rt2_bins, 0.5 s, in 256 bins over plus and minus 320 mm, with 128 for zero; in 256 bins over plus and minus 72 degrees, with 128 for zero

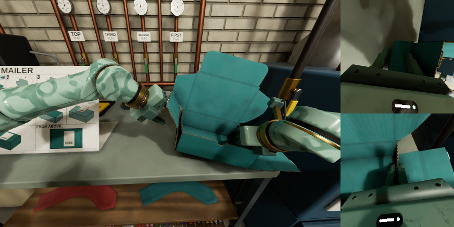R 598 -204 897, 72 4 -69, 2 -100 -3, 8. L 621 44 959, 45 -58 -68, 0 -76 65, 52. Base. Head 5 28. Camera 277 10 1156, 88 7 -47, 9 -100 0

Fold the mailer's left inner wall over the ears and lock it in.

0 128 126 130 131 128 131 255 130 133 133 123 128 128 134 128 128 128 128 128
